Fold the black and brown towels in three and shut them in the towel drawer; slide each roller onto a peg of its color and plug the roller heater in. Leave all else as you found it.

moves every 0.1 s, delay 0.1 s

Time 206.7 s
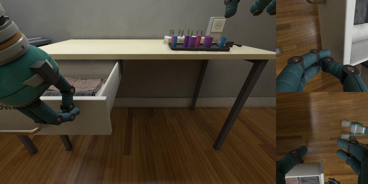C530 R544496313500600500500500400055t500463645i512535646m488535647e613454289 L462547303507592538515462591000t500493638i512506642m488507642e392523262 E500530

L499513511508503499500t500513507i500489506m500488506
L499507516507504499500t500513506i500490504
L500503519506505498500
L500502520506505498500i500490503m500490504
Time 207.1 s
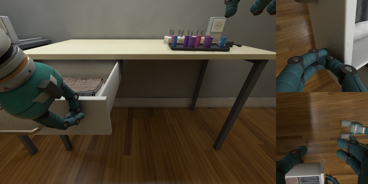C530 R544496313500600500500500400055t500463645i512535646m488535647e613454289 L462551309511588546520452586000t500494639i512503644m488504644e388523258 E500530

L499502522506504498500
L500501524506504498500t500514506m500490504
L500502524506504499500t500514505i500490504
L500502524505504499500t500510504i500495503m500495503
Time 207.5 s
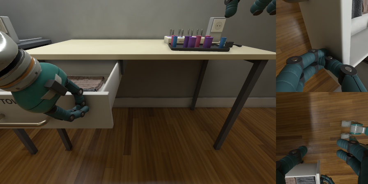C530 R544496313500600500500500400055t500463645i512535646m488535647e613454289 L462551317517583554524444579000t500494638i512502644m488504644e386521257 E500530

L500501524505504498500t500506504i500499502m500498502
L500501524506504498500i500499502m500498502
L500501524506502498500t500505504i500499501
L500501524505501498500i500499501m500498501
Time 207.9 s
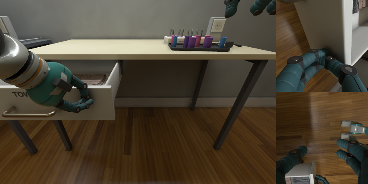C530 R544496313500600500500500400055t500463645i512535646m488535647e613454289 L462552326521578559527437573000t500494639i512503644m488505645e385520257 E500530

L501501524505500498500i500500501
L501502525505500498500t500505503
L501502524505500498500
L500501524505500498500t500507504i500498501m500497501
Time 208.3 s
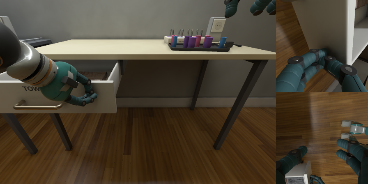C530 R544496313500600500500500400055t500463645i512535646m488535647e613454289 L462553335523573564525432569000t500494640i512504644m488505645e386521258 E500530

L500501524505500498500i500497502
L500501524505500498500m500496502e503499506
L500502524505500498500
L500502524505500498500t500508503i500497502
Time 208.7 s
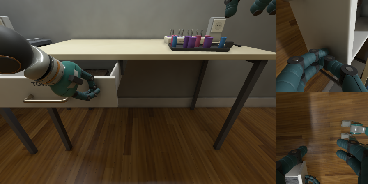C530 R544496313500600500500500400055t500463645i512535646m488535647e613454289 L462553344525568569524427564000t500494640i512504644m488505645e387521259 E500530

L500502524504500498500
L500501524504500498500t500508503i500496503
L501501524504500498500i500495503m500495502
L501501525503500498500t500508503
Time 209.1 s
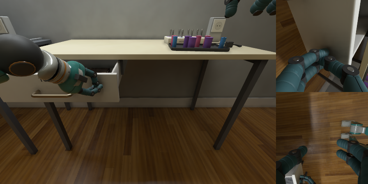C530 R544496313500600500500500400055t500463645i512535646m488535647e613454289 L462553352527563573522422559000t500495639i512505644m488506644e390522261 E500530

L501501524503500498500i500494503m500494503
L501501524503500499500
L501501524503500499500t500508503i500493504
L501501524503500498500m500493504
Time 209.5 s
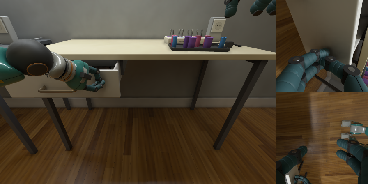C530 R544496313500600500500500400055t500463645i512535646m488535647e613454289 L462554361527559576521420556000t500496639i512506643m488506644e393523264 E500530

L501501524503500498500e507498511
L501502524503500498500t500508503e507497512
L501502524503500499500
L501502524503500499500
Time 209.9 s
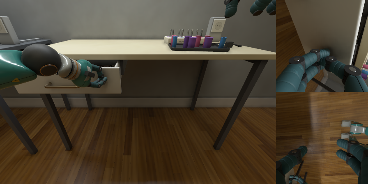C530 R544496313500600500500500400055t500463645i512535646m488535647e612454289 L462554370528555578519417552000t500497639i512507643m488507644e396522268 E500530

L501501524503500498500t500508503
L501501524503500498500t500508502
L501502524503500498500t500513503i500485506m500485505
L501502524503500498500t500513504
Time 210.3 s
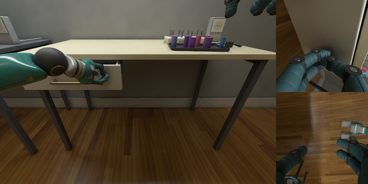C530 R544496313500600500500500400055t500463645i512535646m488535647e613454289 L462555379530551581518414547000t500498638i512508643m488508644e400523272 E500530

L501502524503500498500t500510503i500487505m500487504
L501502523503500499500
L501501519503500499500t500528509i500485507m500485506
L501501515t500570506i500486506m500487505
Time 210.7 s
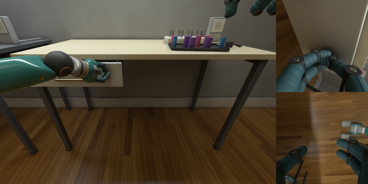C530 R544496313500600500500500400055t500463645i512535646m488535647e613454289 L462555386530547583517411543000t500499637i512508641m488508643e403523274 E500530

L501500510t500572506
L501500506500500499500m500486505
Lt500513500i500507496m500507495
Lt500473498i500523485m500523485
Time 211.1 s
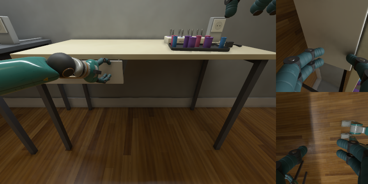C530 R544496313500600500500500400055t500463645i512535646m488535647e613454289 L462556388531545584516411542044t500558646i512497646m488497646e405523276 E500530

Lt500456493i500530478m500530478
Lt500462492i500521485m500521485
Lt500473488i500508495m500508495
Lt500514502i500474517m500474516
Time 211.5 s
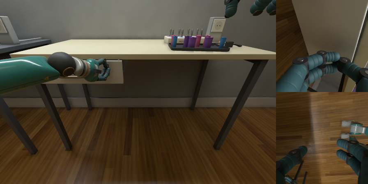C530 R544496313500600500500500400055t500463645i512535646m488535647e612454289 L462556389531545584516411542000t500523642i512521631m488521631e405522276 E500530

Lt500503502
hold
Lt500499501i500490505m500489505
Lt500524501i500497501m500497502
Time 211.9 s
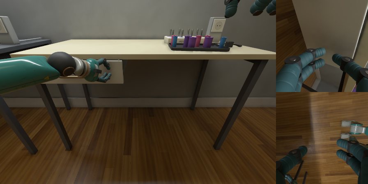C530 R544496313500600500500500400055t500463645i512535646m488535647e613454289 L462555389531545584516411543014t500527644i512496647m488496646e405522276 E500530

Lt500526501
Lt500519500
L500500501t500503499
L500500502t500495500m500501500
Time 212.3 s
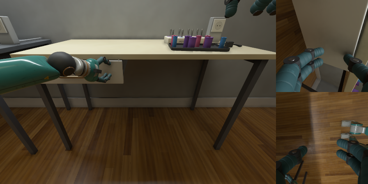C530 R544496313500600500500500400055t500463645i512535646m488535647e613454289 L462555389531545584515411542038t500550646i512495647m488495647e405522277 E500530

L500500503t500494500i500501500m500501499
L500500504t500494500
L500500505t500495500
L500501506t500495500
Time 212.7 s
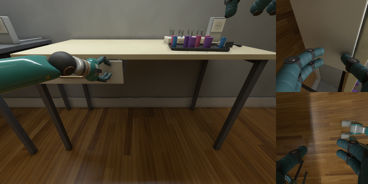C530 R544496313500600500500500400055t500463645i512535646m488535647e612454289 L462555390531545584515410542030t500543645i512496647m488496646e406522277 E500530

L499502507t500495500
L499502508t500495500
L499502508t500495501
L499503508t500496501
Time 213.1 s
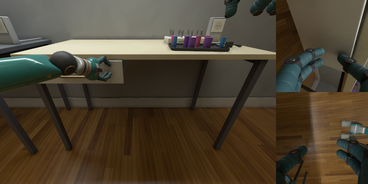C530 R544496313500600500500500400055t500463645i512535646m488535647e612454289 L462554392531544584515410541023t500536645i512496647m488496646e406521279 E500530

L499503508499499500500t500496501
L499502508t500496501
L499502508t500496501
L499502508t500496501
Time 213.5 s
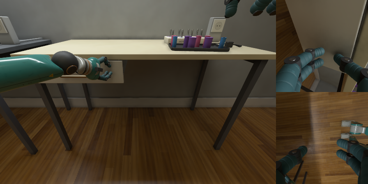C530 R544496313500600500500500400055t500463645i512535646m488535647e612454289 L462555394531544585515410541015t500528645i512496647m488496646e408521280 E500530

L499503508t500496501
L499503508t500497501
L499502508t500497501
L499502508t500497501
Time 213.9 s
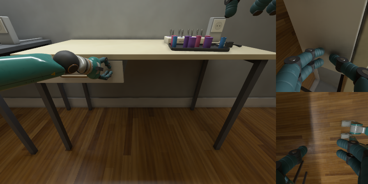C530 R544496313500600500500500400055t500463645i512535646m488535647e612454289 L462555396531544584515410541007t500520644i512496647m488496646e409520282 E500530

L499502508t500498501
L499503508t500498501
L499503508t500499502
L499502508t500500502
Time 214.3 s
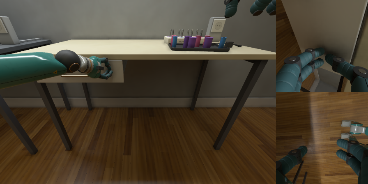C530 R544496313500600500500500400055t500463645i512535646m488535647e612454289 L462555398531544584515410541000t500512643i512496647m488496646e410519283 E500530

L499501508t500500502
L499502508500500499500t500500502
L499501500500500500500t500500502
L499501500t500500502
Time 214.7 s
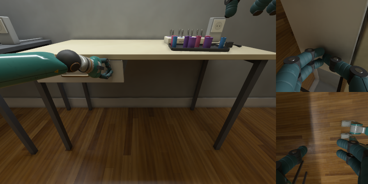C530 R544496313500600500500500400055t500463645i512535646m488535647e612454289 L462555398531544584515410541000t500509644i512496647m488496646e410518283 E500530

Lt500498501
Lt500498501
Lt500497501
Lt500489494i500511494m500511495
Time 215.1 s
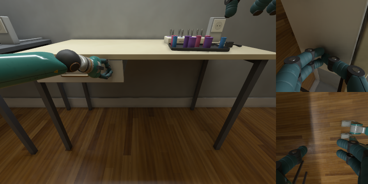C530 R544496313500600500500500400055t500463645i512535646m488535647e612454289 L462555398531544584515410542000t500507645i512496647m488496647e410518283 E500530

Rt500498500i500502500m500502500 L500500498t500474482i500523486m500523487
R501499500 L499498489498500500500t500466472i500530479m500530480
R502497500 L498495478497500501500i500528480m500528480
R502494500 L497491468495500502500t500483488i500514491m500513491
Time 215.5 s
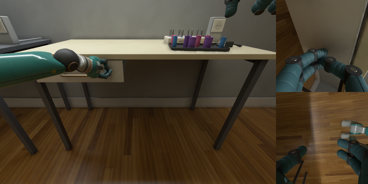C530 R544495313500600500500500400058t500462645i512537646m488537647e613454289 L461554393530546583515411544000t500492636i512509639m488509639e407519280 E500530

R503494500 L496488462493499502500t500510505i500488505m500488504
R504494500 L494484462491499502500t500521509i500478508m500478508e474493487
R505495500 L493481464489498503500t500521509i500480507m500480507e475485493
R504495500 L491477466487497504500t500521508i500481506m500480506
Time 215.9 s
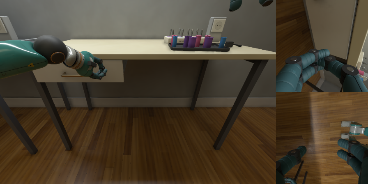C530 R546493313500600500500500400058t500462645i512537646m488537647e614453288 L459548377527558577517418555000t500494636i512504641m488504641e396517274 E500530

R504496500 L489474467485496504500t500515508i500485506m500486506
R504496500 L488473469484496504500t500523509i500479506m500480506
R504496500 L488473470484496504500t500555513m500479506
R504496500 L489473470485496504500t500575509i500477506m500477506
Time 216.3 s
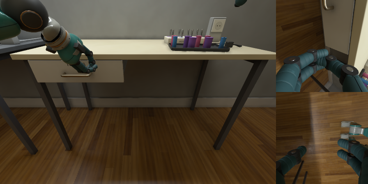C530 R547491313500600500500500400058t500462645i512537646m488537647e615452286 L453537363518575564518434573000t500499639i512500641m488500641e389508276 E500530

R505496500 L488472469485496504500t500562507i500478506m500477506
R505495500 L488472469484496504500t500527496m500490502
R504495500 L488473470484496504500t500504497i500493500m500494500
R504496500 L487473471484496503500t500498499i500496500
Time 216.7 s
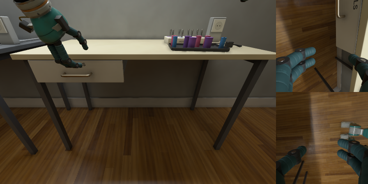C530 R549489313500600500500500400058t500462645i512537646m488537647e616451285 L448525349510588547516452586065t500561646i512479647m488479647e386498279 E500530

R505496500 L485472472485495502500t500494500i500496500m500496500
R505496501 L485471473485495502500t500490500i500497500e491467506
R505495501 L484471474485495502500t500486500i500496500m500495500e486454503
R505495500 L484471474485495502500t500484500m500497500e485449499
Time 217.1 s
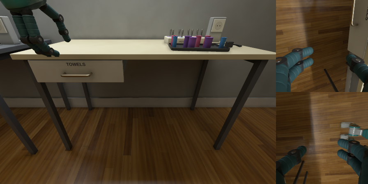C530 R552487313500600500500500400058t500462645i512537646m488537647e617450284 L441513336504596528510472596059t500551646i512474647m488475647e382484281 E500530

R505496500 L484471473485495501500t500486500i500496500m500495500e487450495
R505496501 L483471474485495501500t500489500e489453492
R504496501 L484474476486495501500t500499499i500499499m500499499e492459491
R503497500e503495496 L488479481489496501500t500490498i500507498m500507498e494470492
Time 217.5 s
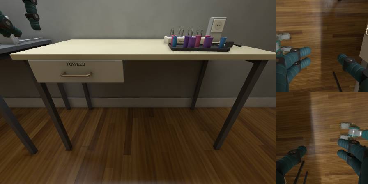C530 R554485313500600500500500400058t500462645i512537646m488537647e618450283 L434501324501600507502493600049t500537646i512471647m488471647e376464278 E500530

R502498500e502494495 L492486487492497500500t500495500i500498500m500498500e498480494
L496494494
hold
hold
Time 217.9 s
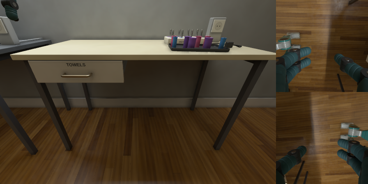C530 R554485313500600500500500400058t500462645i512537646m488537647e618448282 L432498321501600500500500600045t500532646i512470647m488470647e375460276 E500530

hold
B501500500
B505498500
B513496500
B521493500
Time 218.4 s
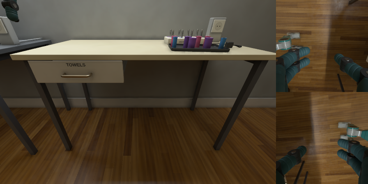C530 R554485313500600500500500400058t500462645i512537646m488537647e619448283 L432498321501600500500500600046t500532646i512469647m488469647e376460277 E500530

B528490501
B535488501
B541486501
B547484501
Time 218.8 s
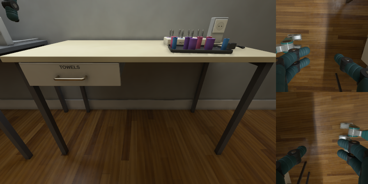C530 R554485313500600500500500400058t500462645i512537646m488537647e619448284 L432498321501600500500500600046t500532646i512469647m488469647e376460278 E500530

B552482501
B557481501
B560480501
B563478501
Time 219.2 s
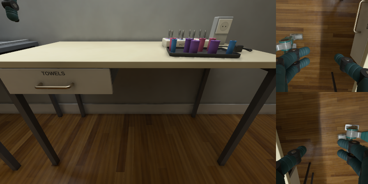C530 R554485313500600500500500400058t500462645i512537646m488537647e618448282 L432498321501600500500500600046t500532646i512469647m488469647e375460276 E500530

B566477501
B567477501
B567477501
B566478502
